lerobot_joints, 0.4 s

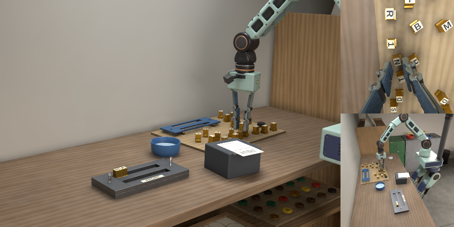R joints 20 41 21 101 -21 42 -96, 532 -35 862, 0 0 -100, 95 30 0, 22. Torso joints 354. Base. Camera -521 1166 1298, 74 -62 -25, -64 -77 2
{"j1.pos": 20.0, "j2.pos": 40.5, "j3.pos": 21.1, "j4.pos": 101.5, "j5.pos": -20.6, "j6.pos": 41.6, "j7.pos": -95.6, "grip.pos": 16, "t1.pos": 353.7, "forward.pos": 0.0, "left.pos": 0.0, "turn_left.pos": 0.0}

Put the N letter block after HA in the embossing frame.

{"j1.pos": 19.4, "j2.pos": 42.4, "j3.pos": 20.3, "j4.pos": 101.5, "j5.pos": -21.5, "j6.pos": 39.7, "j7.pos": -94.9, "grip.pos": 6, "t1.pos": 353.7, "forward.pos": -0.1, "left.pos": 0.1, "turn_left.pos": 0.0}
